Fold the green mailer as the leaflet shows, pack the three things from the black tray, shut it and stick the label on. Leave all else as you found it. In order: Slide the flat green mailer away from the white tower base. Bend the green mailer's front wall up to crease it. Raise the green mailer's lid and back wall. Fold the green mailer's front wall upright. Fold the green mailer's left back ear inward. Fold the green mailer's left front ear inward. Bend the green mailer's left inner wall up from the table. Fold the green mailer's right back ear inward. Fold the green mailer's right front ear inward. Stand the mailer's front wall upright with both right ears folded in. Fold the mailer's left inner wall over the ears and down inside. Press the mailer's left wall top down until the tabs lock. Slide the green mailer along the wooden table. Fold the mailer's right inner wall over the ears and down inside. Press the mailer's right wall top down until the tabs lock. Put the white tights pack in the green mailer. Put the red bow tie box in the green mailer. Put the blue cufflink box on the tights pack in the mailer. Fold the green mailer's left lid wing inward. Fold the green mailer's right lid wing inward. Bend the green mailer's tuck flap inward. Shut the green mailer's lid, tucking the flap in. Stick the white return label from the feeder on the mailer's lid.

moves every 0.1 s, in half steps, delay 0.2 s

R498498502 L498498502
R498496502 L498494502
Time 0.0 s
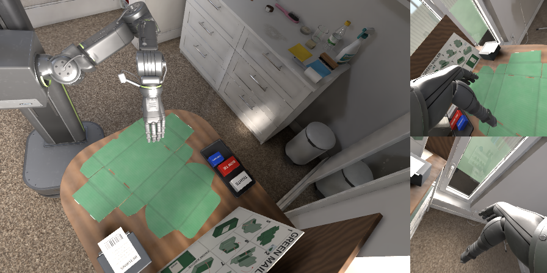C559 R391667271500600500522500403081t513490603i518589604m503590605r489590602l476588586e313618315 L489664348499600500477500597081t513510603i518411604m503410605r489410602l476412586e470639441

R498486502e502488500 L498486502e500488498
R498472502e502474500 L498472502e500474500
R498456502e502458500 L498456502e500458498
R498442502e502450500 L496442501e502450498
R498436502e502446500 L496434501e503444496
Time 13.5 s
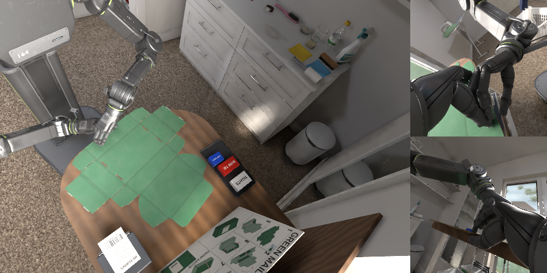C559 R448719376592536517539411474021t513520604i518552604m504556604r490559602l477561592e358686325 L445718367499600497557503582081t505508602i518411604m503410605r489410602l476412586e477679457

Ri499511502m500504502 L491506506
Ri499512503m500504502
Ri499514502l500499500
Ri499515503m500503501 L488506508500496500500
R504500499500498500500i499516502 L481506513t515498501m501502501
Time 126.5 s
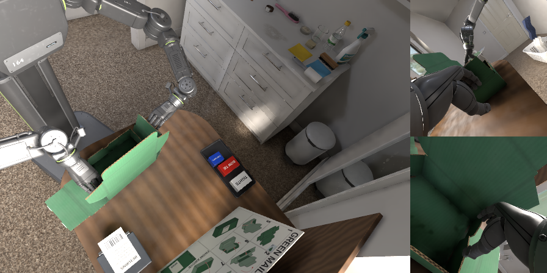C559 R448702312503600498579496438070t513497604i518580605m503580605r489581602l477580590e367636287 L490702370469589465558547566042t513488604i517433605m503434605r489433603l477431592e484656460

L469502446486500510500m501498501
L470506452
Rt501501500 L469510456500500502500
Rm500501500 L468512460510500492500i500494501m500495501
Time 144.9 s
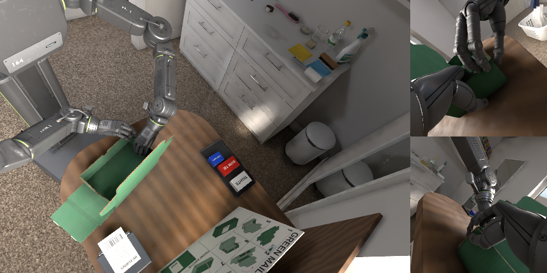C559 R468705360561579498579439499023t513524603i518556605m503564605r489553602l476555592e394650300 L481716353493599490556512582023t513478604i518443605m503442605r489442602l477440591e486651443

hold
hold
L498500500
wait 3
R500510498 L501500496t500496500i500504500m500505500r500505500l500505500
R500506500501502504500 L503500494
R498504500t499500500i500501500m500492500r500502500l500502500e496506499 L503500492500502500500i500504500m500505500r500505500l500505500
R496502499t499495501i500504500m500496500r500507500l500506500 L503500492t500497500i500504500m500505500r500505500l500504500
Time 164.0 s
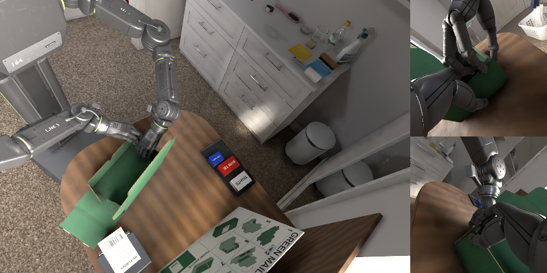C559 R472704356538592498592462498025t515524603i518556604m503569600r490557602l477559592e396642299 L485715350493599491556512582020t512477605i517444605m503445605r490445602l477442591e486652438

R498506498t499509498 Lt500495500i500503500m500505500r500506500l500505500
R498500500t499508498 Lt500501500i500503501m500505500r500506500l500505500
R498500500t498506499i500495499r500499500l500499500 Lt500501500i500504501m500505500r500505500l500504500
Rt498501500i500498500m501495503 L500498500i500505500m500505500r500506500l500505500
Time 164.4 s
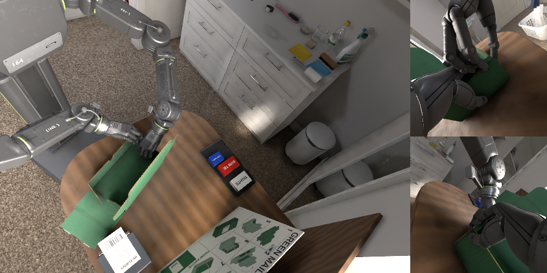C559 R473703356537593498593463498024t515525603i518555605m503569602r490557602l477559592e396641299 L486716349493599490556512582010t513473605i517448605m503452605r490451603l477449591e486652438

Li500507500m500500499r500505500l500505500
Rt498500500i499500500m501495501r500499500l500499500 Li500507499l500505500
R498508502501500504500t498499500 Lt500498499m500501499r500502499
R498502502t499498500i500501500r500499500l500499500 Lt501485496i500507497m501506499r500504498l500504500
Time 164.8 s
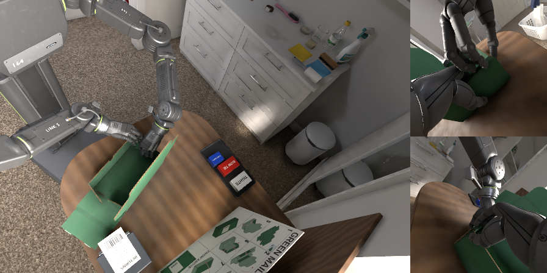C559 R472703355536593498593464498024t515525604i518555605m503568605r490556602l477558592e396640299 L486716349493599490556512582008t513474605i518454606m503453605r490456603l476455592e486652438

R494478501t499498500 Lt503473489i499513494m501509497r500505498
R489452496501496504500t499498500m500496500e490452486 Lt504465482i498518490m501510495r501505498l501503500
R482442466499484508500t499495500i500505500m500494500r500506500l500506500 Lr501505498l502502499
R477450433498470512500 Li498519490m500510495r501505498l502502499
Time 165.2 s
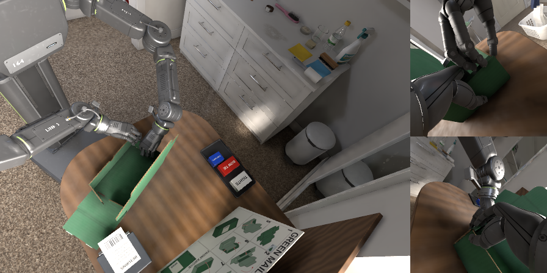C559 R472700355534594499594466498025t513523604i518555605m503564605r490555602l477557592e396638298 L487716349493599490557512582004t513472604i518455605m504456605r489457602l476458592e486652438

R475468402497460516500 Ll501502499
R475480388497454518500e432398472 Ll500501500
R477486386497452518500
R481488389497454516500
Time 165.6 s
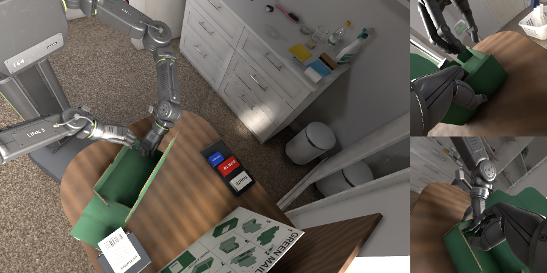C559 R468694343527596503595473516029t513518604i518560605m503561605r490561602l477563592e385624292 L486716349493599490556512582003t514471604i518454605m503457605r489458602l477459591e486652438

R487488400496458513500
R491490413496464510500e514422527
R492494421494466509500e509460516
R490504419494462513500e504498503
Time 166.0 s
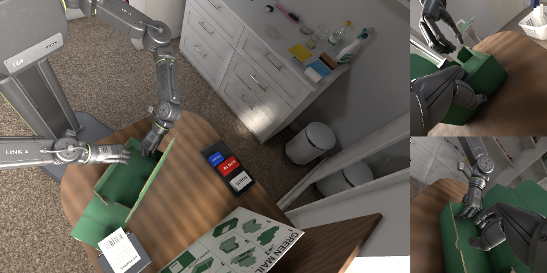C559 R466693327519598507590480539029t513518604i518560605m503561605r490561602l477563592e383608294 L486716349493599490557512582003t514471604i518454605m503457605r489458602l477459592e486652438

R489510413491458515500e505522495
R490516409489454514500e508542491
R492514409490452512500e512558490
R494516410490450512500e517570493 Lt502467483l500501500
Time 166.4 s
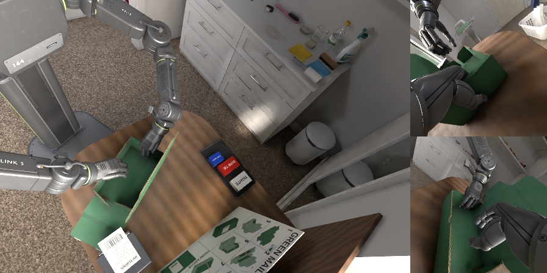C559 R464694313511599507580487559029t513518604i518560605m503561605r490561602l477563592e383609294 L486716349493599490557512582003t514471604i518454605m503457605r489458602l477459592e486652438

R495520412490454510500e525574498
R496536430492462509500e528580503
R496552453495474505500e528586503
R496566475497486504500 Lt501467483m502510494l500501499
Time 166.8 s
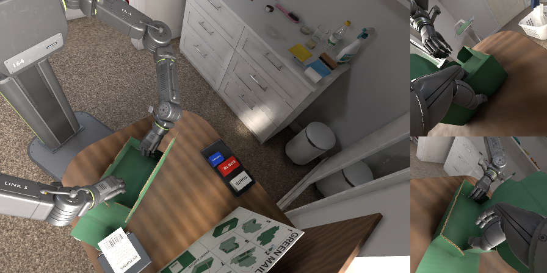C559 R463697299504600504562495578029t513518604i518560605m503561605r490561602l477563592e386620293 L486716349493599490557512582003t514471604i518454605m503457605r489458602l476459592e486652438

R496570489
R496552497
hold
R497510504
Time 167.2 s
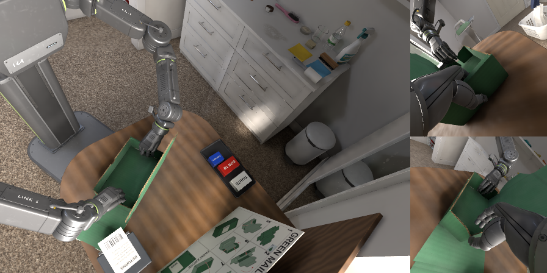C559 R463706295502600503558496582029t513518604i518560605m503561605r490561602l477563592e388628293 L486716349493599490557512582003t514471604i518455605m507456605r489459602l476460591e486652438

Rt500501500i500498500m500498500r500497500l500498500
Rt500504500i500496500m500496500r500495500l500496500 Lm497511494l501501500
Ri500496500m500496500r500495500l500496500
Ri500495500m500496500r500495500l500495500
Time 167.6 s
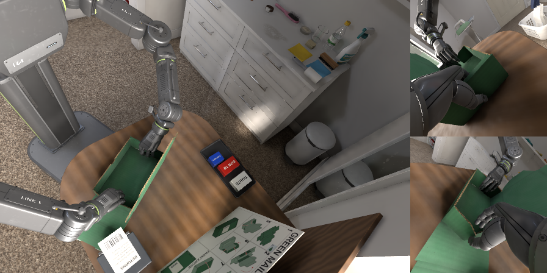C559 R463709296502600503558496582027t513519604i517558605m503559605r490559602l477561592e389631293 L486716349493599490556512582003t514471604i518455605m507456605r489459602l477460591e486652438

Rt500503500i500495500m500496500r500495500l500495500
Ri500495500m500496500r500495500l500495500
Ri500495500m500496500r500495500l500494500
Rt500503500i500495500m500496500r500495500l500494500 Lm497512493l502501500
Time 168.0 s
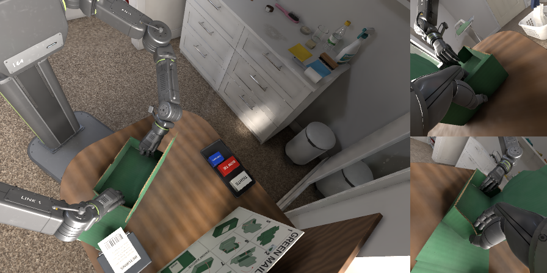C559 R463709296502600503558496582017t513523604i517553605m503554605r490552602l477555592e389631293 L486716349493599491556512582003t514471604i518455605m507456605r489459602l477460591e486652438

Ri500495500m500496500r500495500l500494500
Rt500503500i500495500m500495500r500495500l500494500
Rt500503500i500495500m500495500r500495500l501494500
Rt500503501i500495500m500495500r500496500
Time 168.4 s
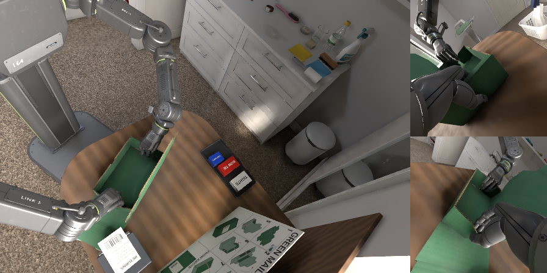C559 R463709296502600503558496582009t513526604i517547605m503549605r490546602l476548592e389631293 L486716349493599490557512582003t514471604i518455605m505457605r489459602l478460592e486652438

Rt500504501m500495500
Rt500504500
Rt500506500
Rt500508497i500494498m500499499r500496500l500496500
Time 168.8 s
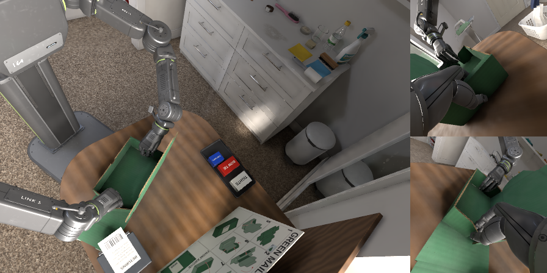C559 R463709296502600503558496582001t513529605i518543606m503543605r490542602l477544592e389631293 L486716349493599491557512582003t514471604i518455605m505457605r489459602l478460592e486652438

Rt502520492i499487495m500496498
Rt504530484i498480490m501493496
Rt504531482i496479489m501493496 Lt500467483i498518491l500501499
Rt504531483i494477488m500494497
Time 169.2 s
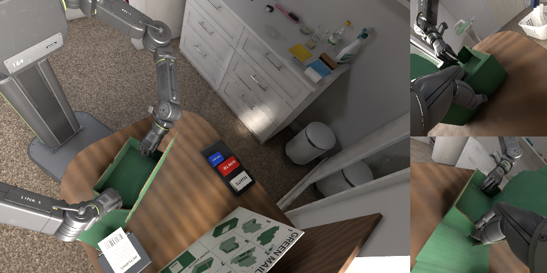C559 R463709296502600503558496582000t514533604i521543606m504539603r490539603l477540592e389631293 L486716349493599490557512582003t514471604i518455605m505457605r489459602l478460592e486652438

Rt504529484i496475487
hold
hold
hold
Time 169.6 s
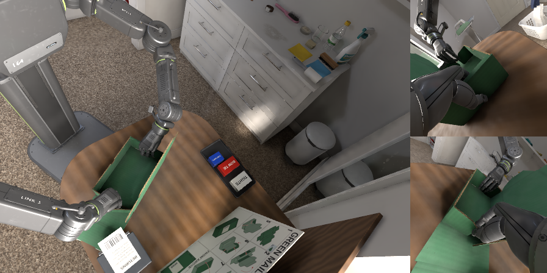C559 R463709296502600503558496582000t513535604i518544606m503536602r490538602l477540592e388631293 L486716349493599490556512582003t514471604i520454605m505457605r489459602l477460591e486652438

hold
R497502504
R497504506
R495508507
R494512509
R493516507
R493518505
R493518503
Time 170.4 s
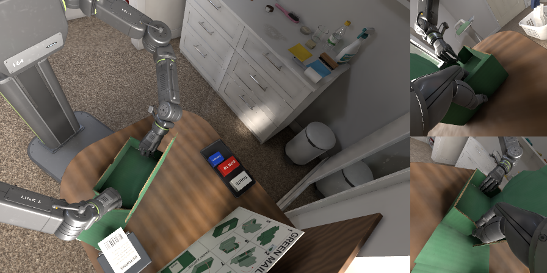C559 R463709296503600503558496581000t512535603i518544606m503536602r490538602l477540592e388631293 L486716349493599490556512582003t514471604i520454605m505457605r489459602l477460591e486652438

hold
Rt505530482i497477488 Lt499467483m499513492l502502499
hold
hold
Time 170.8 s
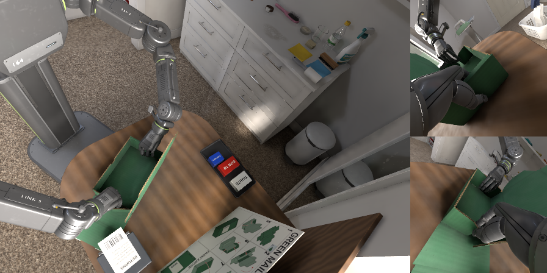C559 R463710297503600503558496581000t512536603i518544606m503536602r490538602l477540592e388631293 L486716349493599490556512582003t514471604i520454605m505457605r489459602l477460591e486652438

Lm500511493l501501499
Rt504523488i497480491
R494512501t501509496i499492497m500499499
R492508501t500499500i499500500m500501500
R490502500t500498500i499501500m500501500r500502500l500502500
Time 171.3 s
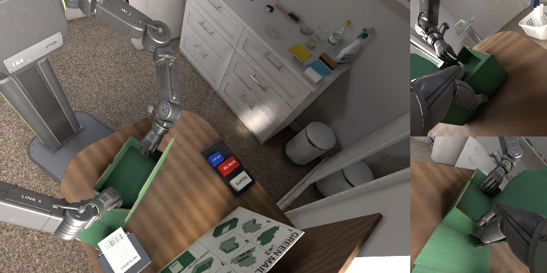C559 R463710297503600503558496581000t512537603i519546607m503536602r490538602l477540592e388632293 L486716349493599490556512582003t514471604i520454605m504457605r489459602l478460591e486652438

R492494501t500498500i500501500m500502500r500503500l500503500
R493490503t499498500i500501500m500503500r500504500l500503500
R495492503t499495500i500506500m499507501r500506500l500505500
R496494499t499487501i500513499m499514503r500513501l499516501
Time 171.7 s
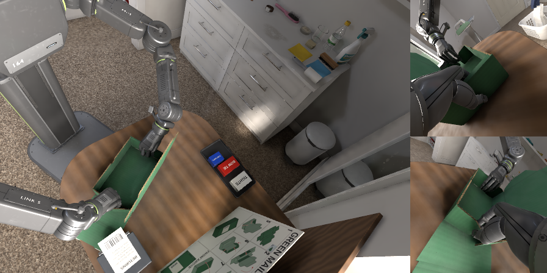C559 R462710296502600503558496582000t513534603i518547607m503538602r490541602l477542592e387631293 L487716349493599491556512582003t514471604i520455605m504457605r489459602l478460591e486652438

R497494493t500481501i500519497m498520503r500515500l499518500
R506494491500498500500t500487501i500509497m500515501r500511500l500512500
R516496489t501495500i500505499m501509500r500508499l501506499
R526496490500496500500r500505500l501504499
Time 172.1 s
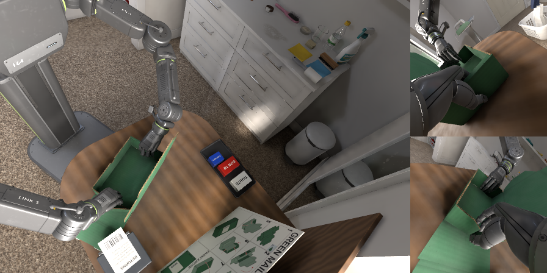C559 R462709295502600503558496582029t512517604i518561605m501557605r489556602l476559593e387631293 L486716349493599491556512582003t514471604i520455605m504457605r489459602l478460591e486652438

R530498489500496500500i500500501m501502501
R532498489498494500500r500502500l500502500
R532498489
R523498494
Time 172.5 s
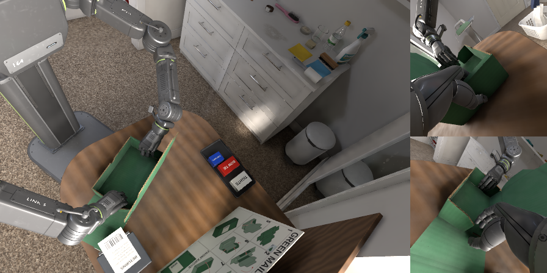C559 R466709293502600503555496583031t513517604i518561606m503561605r489561602l477563592e393634296 L486716349493599491556512582003t514471604i520455605m504457605r489459602l478460591e486652438

R513498498500498500500
hold
Rt500501501i500496500m500497500r500498500l500499500
Rt500504501i500494500m500494500r500495500l500496500
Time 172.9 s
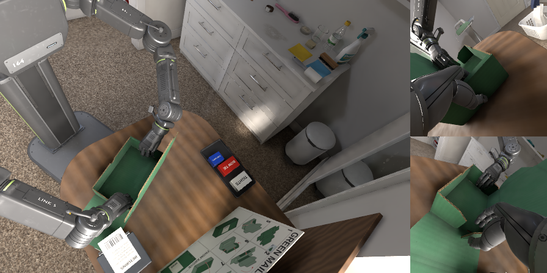C559 R469709292502600503554497584031t513517604i518561606m503561605r489561602l477563592e397636299 L486716349493599491556512582003t514471604i520455605m504457605r489459602l478460591e486652438

R499498504i500493500r500495500 Li497519491m500512493r501504498l500501500
Rt500506500i500493500m500494500r500495500l500496500
Rt500506500i500493500m500494500r500495500l500495500
R497498504t500505500i500493500m500494500r500495500l500495500
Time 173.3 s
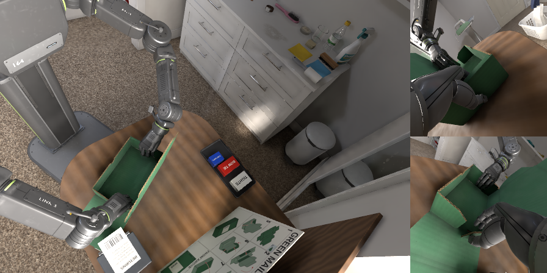C559 R470709292502600503554497584022t513521605i518555606m503555606r489557602l477559592e397636299 L486716349493599491556512582003t513471604i518455605m504457605r490459602l477460591e486652438

Rt500506500i500493500m500494500r500495500l500495500
Rt500506500i500493500m500494500r500495500l500500499
Rt500501499i500494499m500494499r500495500
Rt500503499i500497499m500498499r500499499l500499500 Lm500513492
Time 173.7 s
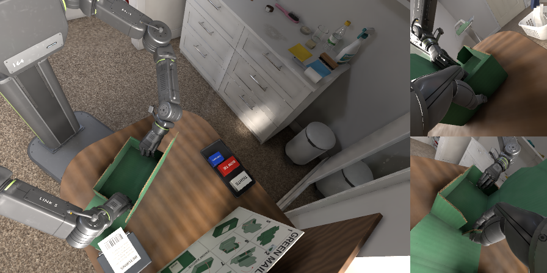C559 R470709293502600503554497584007t513527605i518545606m503547606r489551603l477555592e397636299 L486716349493599491557512582003t513471604i516455606m505457605r490459602l477460591e486652438

Rt501515495i499493497m501497498r500496499l500499500
Rt503528488i498488494m501495497r501495498
Rt505535481i498484491m501491495r501494498l500498500 Lm501511493r501504499l502502499
R498498502t504532483r501492497l500497500
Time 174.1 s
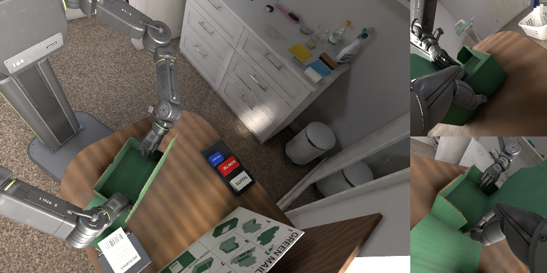C559 R470709293502600503554497584000t513531604i519540604m504546605r489551603l477556592e397636299 L486716349493599491557512582003t513471604i516455606m503457605r490459602l476460591e486652438

Rm500490495
R499498504i497484491l501497499 Li500519490m500513492l501501499
Rt505530483l501497499
Rt506530483
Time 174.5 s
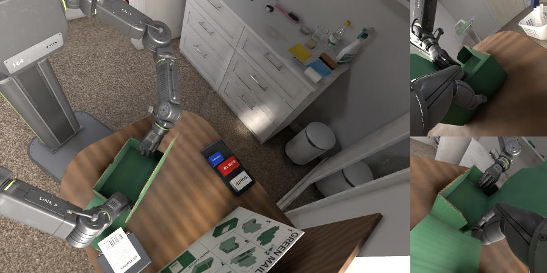C559 R470709293502600503554497584000t512532604i518540604m503545605r489550603l477554592e397636299 L486716349493599490557512582003t513471604i516455606m504456605r490458603l477460591e486652438

hold
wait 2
R498500502
R495504505
R495506505
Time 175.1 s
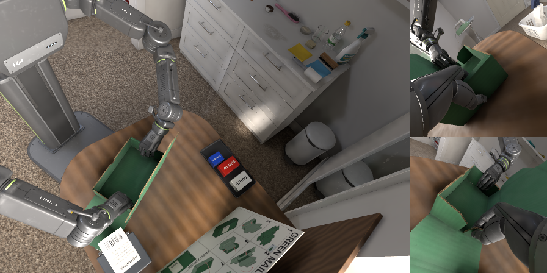C559 R470709293502600503554497584000t512532604i518540604m502545605r489549602l477554591e397636299 L486716349493599490556512582003t513471604i517454605m504457605r490459603l476460591e486652438

R493510507
R493514505
R493518503i498483490l499500500
R496516501
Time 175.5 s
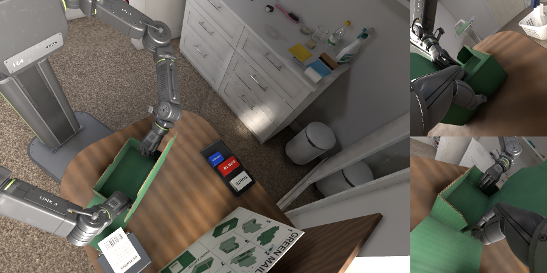C559 R469710294502600503554497584000t512532604i518540604m502545605r489548602l478553591e397636299 L486716349493599490556512582003t513471604i517454605m504456605r490458603l476460591e486652438

hold
hold
Rt506530484m502492496r501496499l500499500
hold
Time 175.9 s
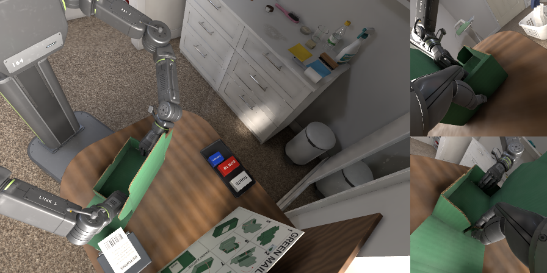C559 R469711294502600503554496584000t513532604i518540604m502545604r489548602l477553591e397637299 L486716349493599490556512582003t513471604i517454605m504456605r490458603l476460591e486652438

hold
R498504500t503517493i499490495m500496498r500498499
R498500500t500502500i500499500m499499500r500499500l500501500
Rt500499500i500501500m499501500r500501500
R498492500i499500500
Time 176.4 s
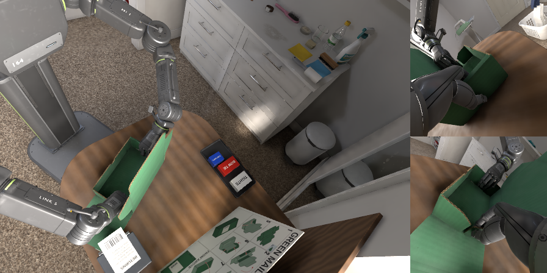C559 R469711294502600503554497584000t513532604i518541604m504545604r490548602l477552591e397637299 L486716349493599490556512582003t513471604i517454605m504457605r490458603l476460591e486652438

R495456503500502500500t500500499i500501499r500501500l500501500
R494418511500504498500t500500499i500502500m500502500r500502500l500502500 Li499518491r501505498l502501500
R492406531503516496500t500494500i500510500m499508500r500505499l500507500
R490420555505530495500t500487500i500515501m499515500r500511499l499510501
